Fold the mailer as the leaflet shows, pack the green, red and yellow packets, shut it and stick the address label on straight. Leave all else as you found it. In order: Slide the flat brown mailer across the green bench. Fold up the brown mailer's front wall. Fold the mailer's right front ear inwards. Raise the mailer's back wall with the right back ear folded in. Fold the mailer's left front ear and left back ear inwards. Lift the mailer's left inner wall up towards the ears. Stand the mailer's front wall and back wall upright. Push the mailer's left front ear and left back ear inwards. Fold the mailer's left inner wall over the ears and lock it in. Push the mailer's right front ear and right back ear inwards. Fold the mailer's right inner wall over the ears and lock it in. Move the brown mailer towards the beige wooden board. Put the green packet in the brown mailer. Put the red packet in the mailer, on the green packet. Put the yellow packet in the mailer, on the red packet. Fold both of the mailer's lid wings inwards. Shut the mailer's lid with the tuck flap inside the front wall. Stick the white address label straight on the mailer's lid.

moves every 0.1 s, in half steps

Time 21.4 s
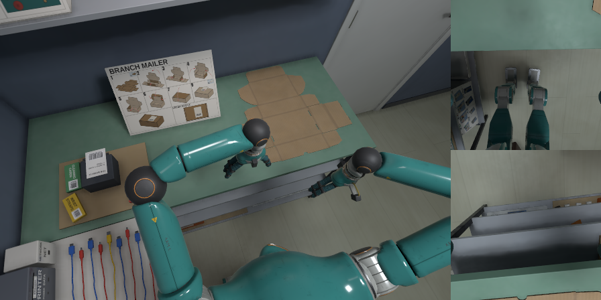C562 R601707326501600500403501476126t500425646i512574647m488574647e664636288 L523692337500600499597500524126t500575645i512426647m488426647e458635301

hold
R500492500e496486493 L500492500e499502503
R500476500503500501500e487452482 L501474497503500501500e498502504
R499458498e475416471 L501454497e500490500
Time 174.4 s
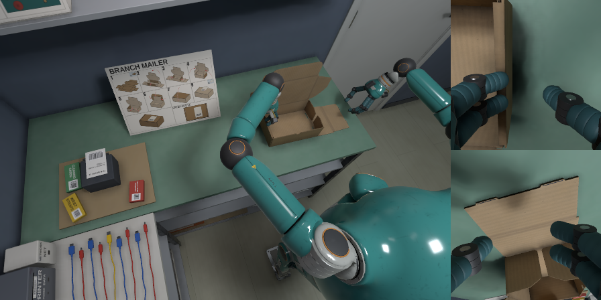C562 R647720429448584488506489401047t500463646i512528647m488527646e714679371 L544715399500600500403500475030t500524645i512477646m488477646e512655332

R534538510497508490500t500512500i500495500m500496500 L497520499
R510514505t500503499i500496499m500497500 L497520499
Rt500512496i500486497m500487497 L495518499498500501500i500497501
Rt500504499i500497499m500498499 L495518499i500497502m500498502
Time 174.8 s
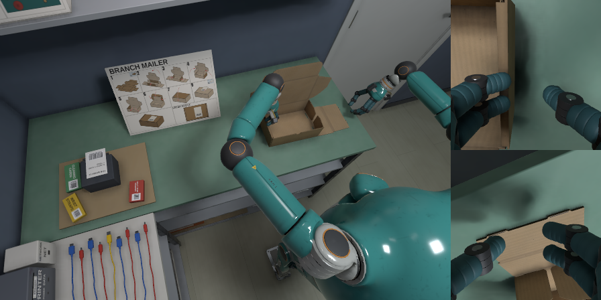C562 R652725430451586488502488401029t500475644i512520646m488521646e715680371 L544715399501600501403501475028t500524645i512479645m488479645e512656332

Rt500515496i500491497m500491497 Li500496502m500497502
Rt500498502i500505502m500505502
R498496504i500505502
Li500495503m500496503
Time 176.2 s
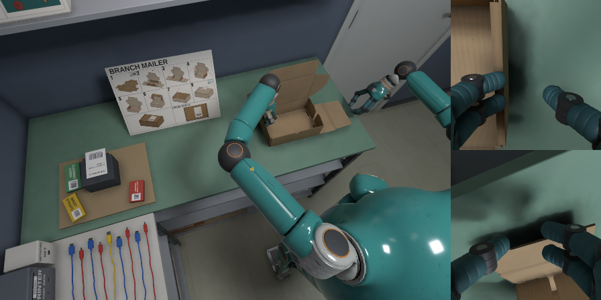C562 R652725430451586488503488401028t500477645i512521647m488522647e714680371 L541715398502600501403502475032t500524645i512475647m488475647e510656330

R491548501
R476532496 Li500497502
R469514495 Lm500499501
R469504495
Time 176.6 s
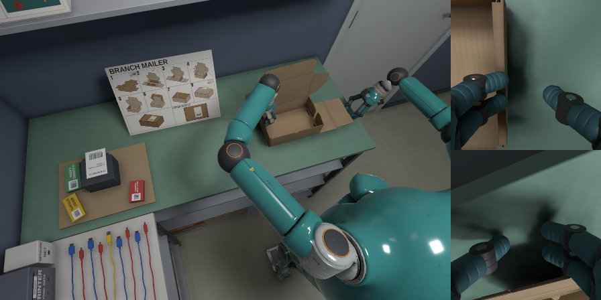C562 R648733429451586488503488401028t500477645i512521647m488522647e712684370 L541715398501600501403502475030t500524645i512477647m488477647e510656330

R469500495
R469498495e491496505 L503520501
R476500498 L508520502
R487500501 L514518503i500493502
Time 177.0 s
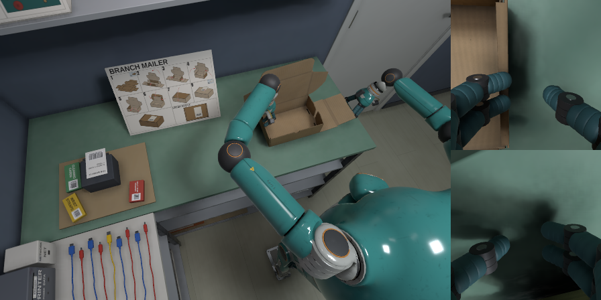C562 R642732428451586488503488401028t500477645i512521647m488522647e710684371 L542715399501600501403501475028t500524645i512480646m488479646e510656330

L516510504i500492502m500495502
L516492504i500491502m500494502
L514484503i500490502
Li500495501
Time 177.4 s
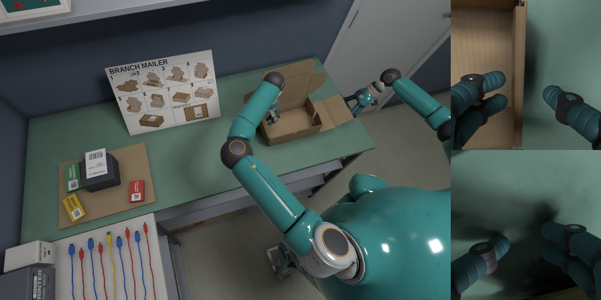C562 R642733428451586488503488401028t500477645i512521647m488522647e710684372 L545713400500600500403500475033t500524645i512473648m488475648e512655332

L502496499i500503499m500501499
Li500505499m500503499
Li500505499
hold
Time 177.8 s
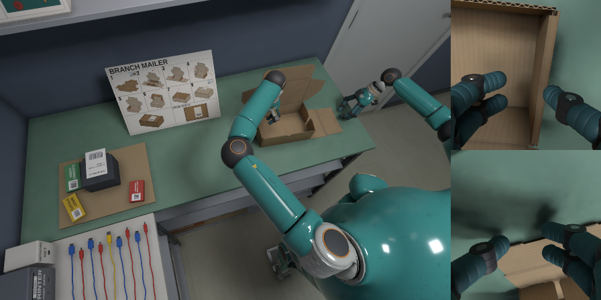C562 R642732428451586488503488401028t500477645i512521647m488522647e710684372 L545712399500600500403500475031t500524645i512475647m488476647e512654332

hold
R501506497 L500504500
R502508496 L500506500
hold
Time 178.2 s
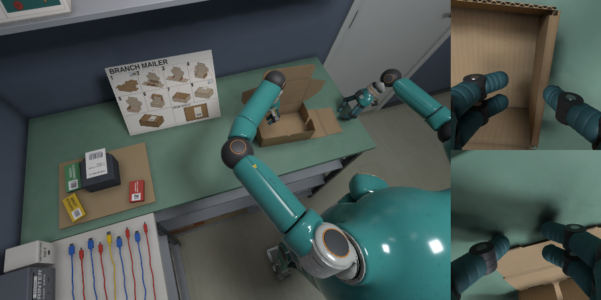C562 R642733428451586488503488401028t500477645i512521647m488522647e710684371 L545713399500600500403500475030t500524645i512477647m488477647e513654332

hold
hold
R506500494500504500500 L483502491500506500500t500503500i500497499m500497499
R512498486500506500500 L467508485500510500500
R515496482500508500500 L473528486500508500500i500498500
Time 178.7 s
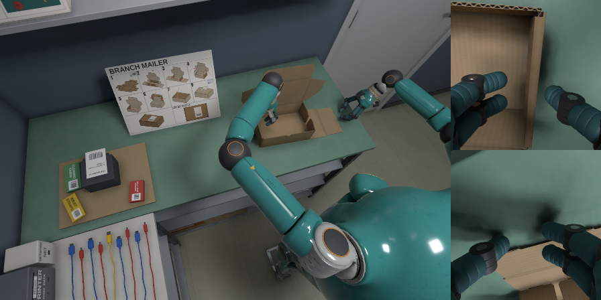C562 R643733427451586489500488401028t500477645i512521647m488522647e713684370 L541713398500600500402500479034t500526645i512475646m488475646e510655330

R513496483500506500500 L491552494m500499500e494520494
R510500489 L501570497e500528500
L500568500e503530501
L500546500
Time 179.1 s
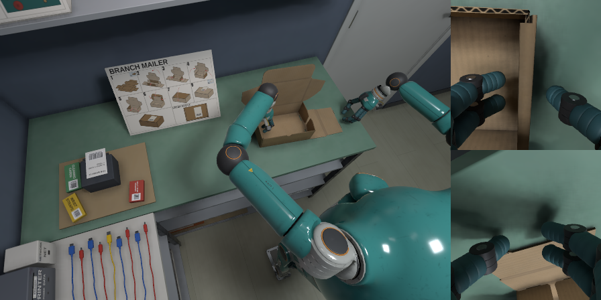C562 R645732424450586491498488401028t500477645i512521647m488522647e717685368 L540726397500600500402500480036t500527645i512474647m488474646e509660329

hold
hold
hold
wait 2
R500500500 L500498500
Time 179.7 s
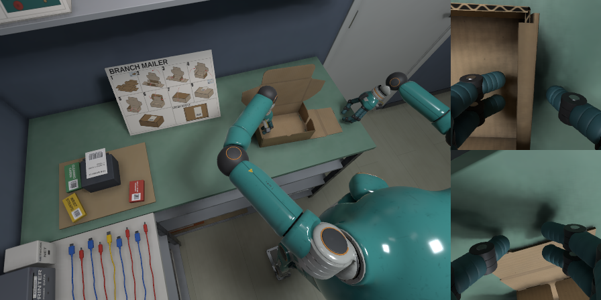C562 R645732424450586491498488401028t500477645i512521647m488522647e717684368 L540728397500600500402500480036t500527645i512474647m488474646e510661329

R500498500
hold
hold
hold
Lt500495500i500505500m500504500
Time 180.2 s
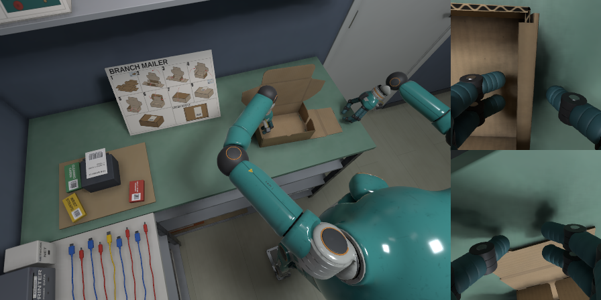C562 R645732424450586491498488401028t500477645i512521647m488522647e717684368 L540728397500600500402500480036t500527645i512474647m488474646e510661329

hold
Li500505500m500504500
Lt500495500i500505500m500504500
Li500505500m500504500
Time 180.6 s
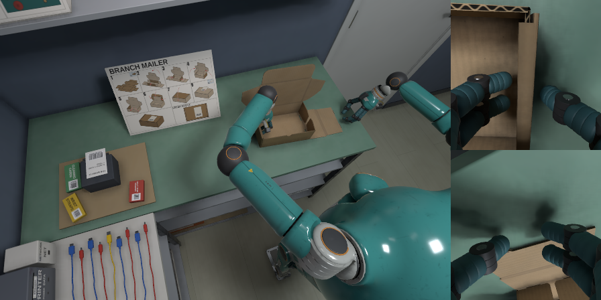C562 R645732424450586491498488401028t500477645i512521647m488522647e717684368 L540728397500600500402500480023t500520645i512481647m488479646e510661329

Lt500496500i500505500m500504500
Lt500496500i500505500m500504500
Lt500496500i500505500m500504500
Lt500496500i500505500m500504500
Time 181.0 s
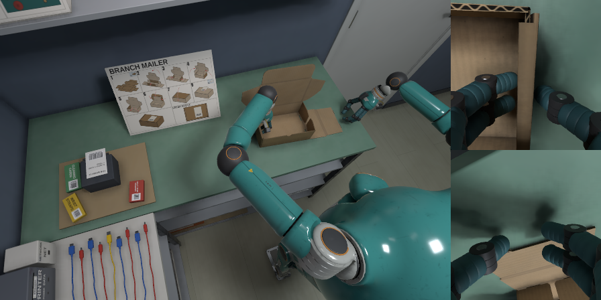C562 R645732424450586491498488401028t500477645i512521647m488522647e717684368 L540728397500600500402500480014t500516645i512486647m488484646e510661329

Lt500496500i500506500m500504500
Lt500496500i500506499m500504500
Lt500495500i500501499m500504500
Lt500501500m500505500
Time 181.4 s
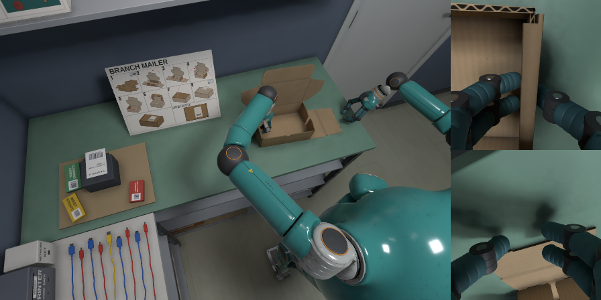C562 R645732424450586491498488401028t500477645i512521647m488522647e717684368 L540728397500600500402500480008t500513646i512488647m488488647e510661329

Lm500505500
Lt500493497i500507498m500504498
Lt500480491i500514494m500511494
Lt500472484i500521490m500518490
R500500500500502500500 Lt500471483i500522489m500520490
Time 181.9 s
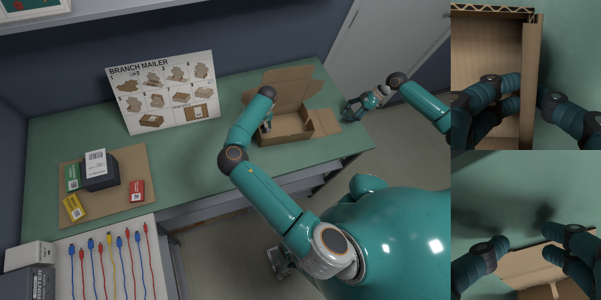C562 R645732424450586491498488401028t500477645i512521647m488522647e717684368 L540728397500600500402500480004t500511645i512490646m488490646e510661329

Lt500473484
hold
hold
hold
L497500499500500496500
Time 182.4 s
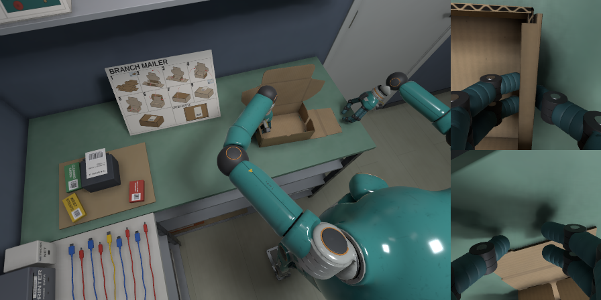C562 R645732424450586491497488401028t500477645i512521647m488522647e717684368 L540728397500600500402500480003t500510645i512490646m488490646e510661329

L495500499503500489500
L490500499504500484500
L489500497504500479500
L489500497504500479500
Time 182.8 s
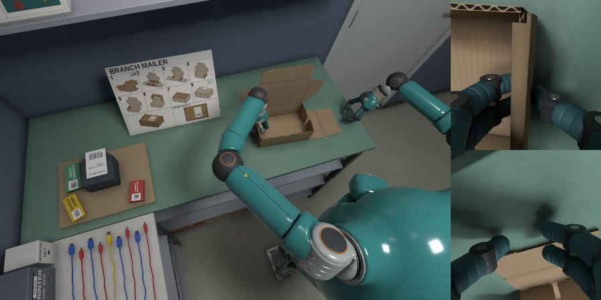C562 R645732424450586491497488401028t500477645i512521647m488522647e717684368 L539728396513599502403513480003t500510644i512490646m488490646e506663326

L491500496504500479500
R490502499 L493500500502500485500t500475486i500524488m500521489
R475508497 L496500500502500492500
R464508494
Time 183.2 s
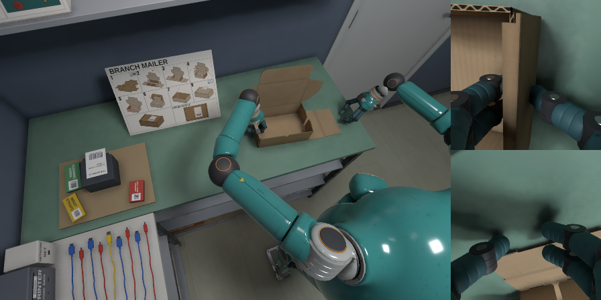C562 R642733424450586491497488401028t500477645i512521647m488522647e716685368 L538728396522597504404522481003t500509644i512489647m488489646e504665323

R463506492
R465500493
R469498495
R477498497 L503500501500500504500
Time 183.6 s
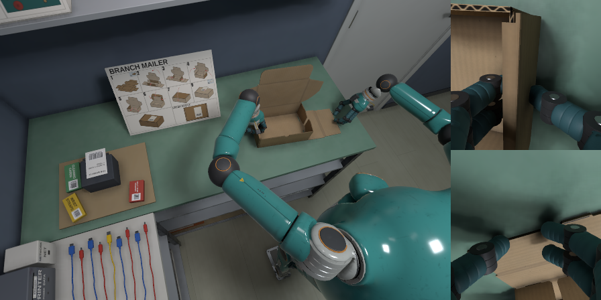C562 R635733423450586491497488401028t500477645i512521647m488522647e712686370 L538728396521598504404522481003t500509644i512489647m488489646e503665323

L505500501497500511500
L510498501496500516500
L513498502496500521500
L511498503497500518500
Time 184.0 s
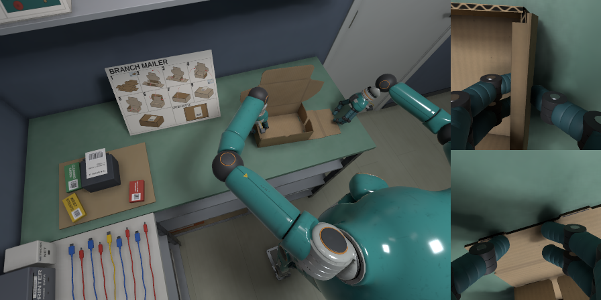C562 R634733423450586491497488401028t500477645i512521647m488522647e711686370 L539727396509600502402509480003t500510644i512490646m488490646e506663326

L508500502
hold
hold
R520496498
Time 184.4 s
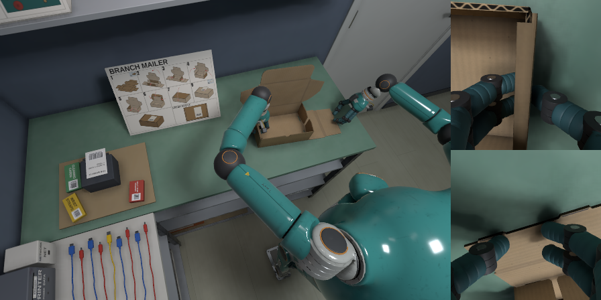C562 R634733422450586491497488401028t500477645i512521647m488522647e711686370 L539727397507600501402507480003t500510645i512490646m488490646e507662327

R539492495
R545494501500502500500
R537500503
R521500504 L495502499500500493500
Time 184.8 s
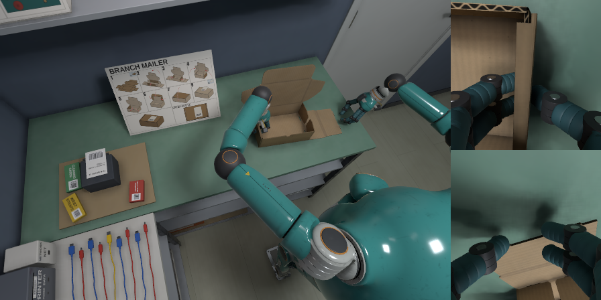C562 R643732423450586492496488401028t500476645i512521647m488522647e717685367 L540727397507600501402507480003t500510645i512490646m488490646e508662327

L492502498502500485500
L489500497503500482500
L492498498503500482500
L492498498504500484500
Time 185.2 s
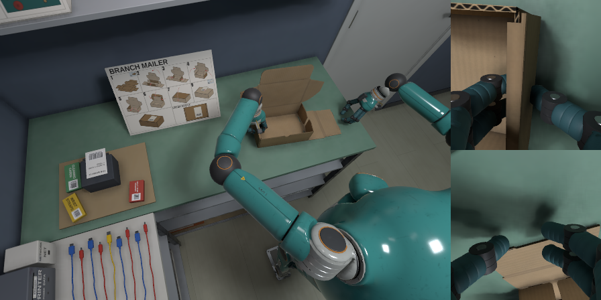C562 R643732423450586492496488401028t500476645i512521647m488522647e717685367 L538727396520598503404520480003t500510644i512490647m488489646e504664324

L493498500503500486500t500476487i500524487
L496500500502500492500
hold
hold
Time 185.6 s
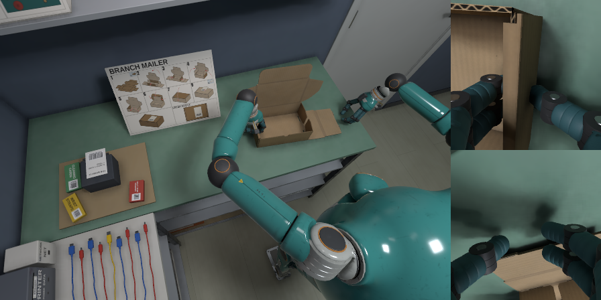C562 R643732423450586492496488401028t500476645i512521647m488522647e717685367 L537727396525597504405525481003t500510644i512490647m488489646e503666322

L496500498503500489500
L491500496504500479500
L486502497504500476500i500525486m500522488
L490500499505500478500
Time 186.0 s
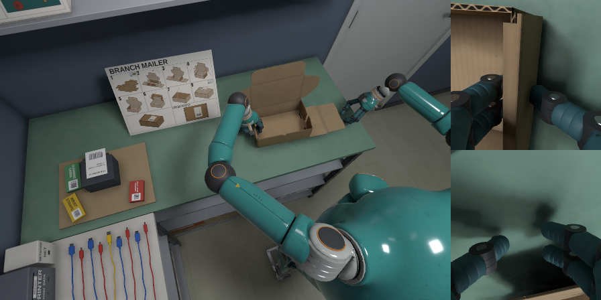C562 R643732423450586492496488401028t500476645i512521647m488522647e717685367 L536727396537593507409538481003t500510644i512490647m488489646e501668319

L495500499503500486500
L497500499
hold
hold
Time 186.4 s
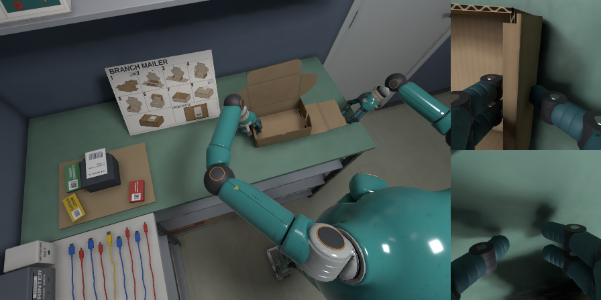C562 R643732423450586492496488401028t500476645i512521647m488522647e717685367 L535727396541591508411542482003t500510644i512490647m488489646e500670318

R480506494
R459510487500502500500
R451506485 L505500501498500508500e503486510
R457502491 L510498501497500518500
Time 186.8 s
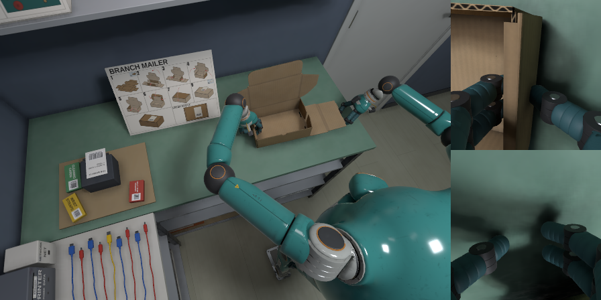C562 R635733420450586492495488401028t500476645i512521647m488522647e714687368 L536728396537593507409537481003t500510644i512490647m488489646e500668318

R473500498 L514496503497500525500
L518498503494500529500
L516500504494500529500
L513500502495500526500
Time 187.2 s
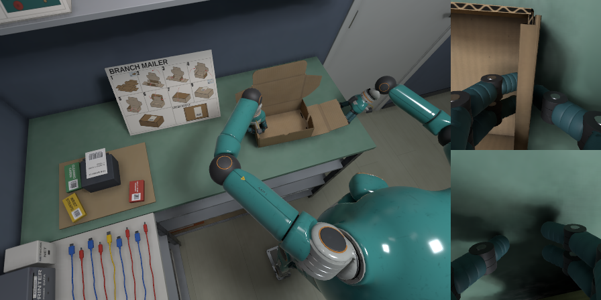C562 R633733420450586492495488401028t500476645i512521647m488522647e712687369 L538728397517599503403517480003t500511645i512491646m488490646e504664324

L507500500499500517500
hold
hold
hold
hold
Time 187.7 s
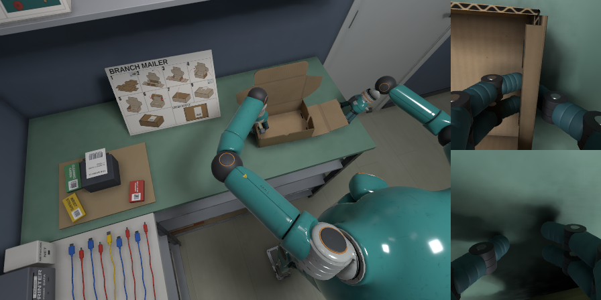C562 R633733420450586492495488401028t500476645i512521647m488522647e712687369 L539728396512599503403512480003t500511645i512491646m488490646e506663325

L499500503499504505500t500481491i500518491m500516493
L502502503497506511500t500493498i500507498m500506498
L515512505496504512500t500501500i500499500m500499500
L525522503497502511500t500502499i500498500m500497500
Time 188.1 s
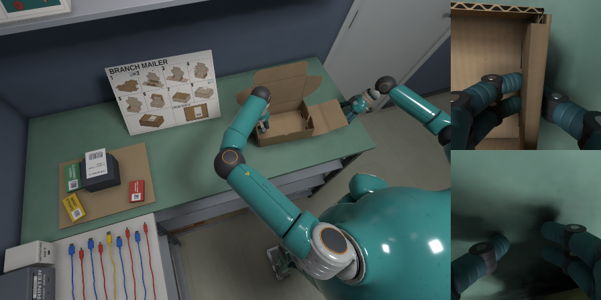C562 R633733420450586492495488401028t500476645i512521647m488522647e712687369 L540728397506600501402506483006t500513646i512491646m488491646e508662328

L523532503498500508500t500502499i500496500m500496500
L515530502t500502499i500495500m500495500
Rm500499500 L507528500499500503500t500511500i500486500m500488501
L504524500501500502500t500522499i500480500m500480501
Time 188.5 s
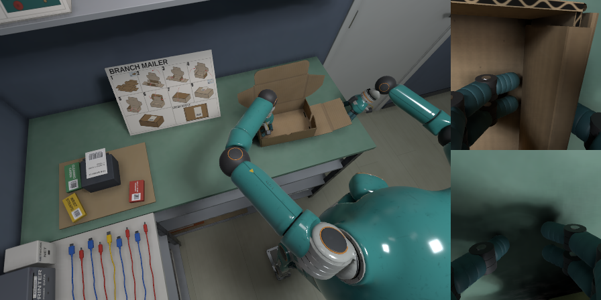C562 R633733420450586492495488401028t500476645i512521647m488522647e712687369 L543734398502600500402502483016t500519645i512486645m488486645e511665330

L502518499t500522499i500475501m500476501
Lt500512500i500474502m500474502
Rm500501500 L504514500i500476502m500476502
Li500480501m500480501
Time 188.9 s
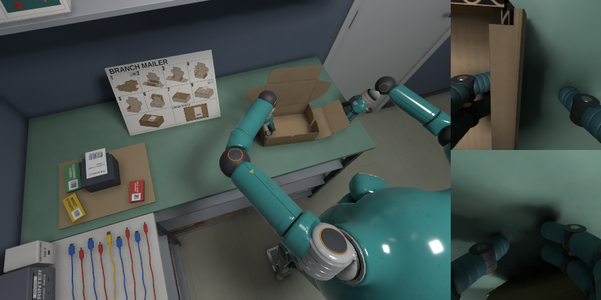C562 R633733420450586492495488401028t500476645i512521647m488521647e712687369 L543735398502600501402502482054t500538645i512467645m488467645e511666330

R497494499503500501500 Lt500499500i500484501m500483501
R489476493514494508500e519492493 L503516498i500487501
R478458487523488514500 L503520498i500491502m500490502
R471450487517484509500 Li500494502m500494502
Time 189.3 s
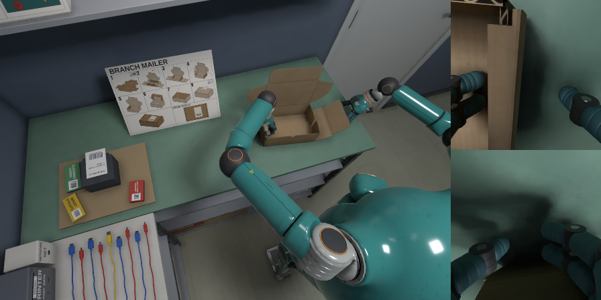C562 R631728419446584497500497400028t500476645i512521647m488522647e716686368 L543735398503600501402503483065t500538645i512456645m488456645e511666330

R465452488507484496500 L502522499i500497502m500497502
R461454493503486489500 Li500499503m500499502
R459456494501490486500 Li500500503m500500502
R451456492501498478500m500501499 Li500502502m500502501
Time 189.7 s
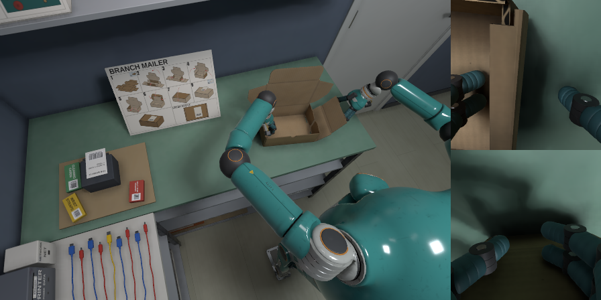C562 R623719416451587495510500401028t500476645i512521647m488522647e709681373 L544735398504600501402504483064t500538645i512457647m488457647e511666330

R443456490500510469500 Li500502501m500502501
R433460486498538466500 Li500502501m500503501
R430468484496566463500 Li500503502m500503501
R438478482492588463500m500501501 Li500504502m500504501
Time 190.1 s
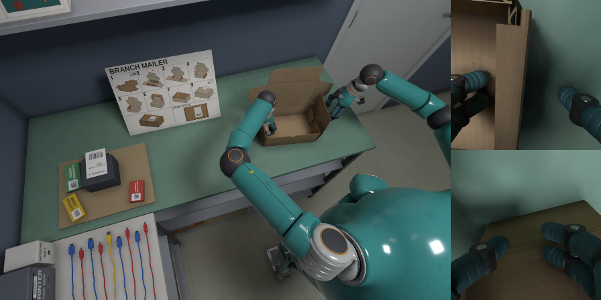C562 R610711413473596503484499401029t500476645i512521647m488522646e692673381 L544735398505600501402505483062t500538645i512459647m488459647e511666330

R447488483488602468500 Li500504502m500505501
R455498483485608474500 Li500505501m500505500
R462506483484608482500e428482504 Li500505501m500505500
R475516482483608491500e462488502 Lm500505500
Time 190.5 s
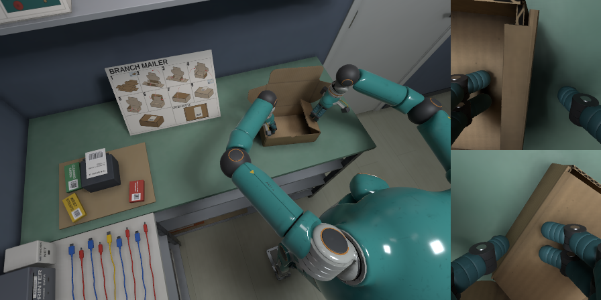C562 R602710408496600504420500440027t500476645i512522647m488519645e673668383 L545735398505600501402505483059t500537645i512461647m488461647e512666330

R486520485487602501500m500505502e490506499 Li500505501m500506500
R492518491490566503500m500506502
Ri500502500m500506502 Li500506500
R498506501498504501500i500503500 Lm500507499
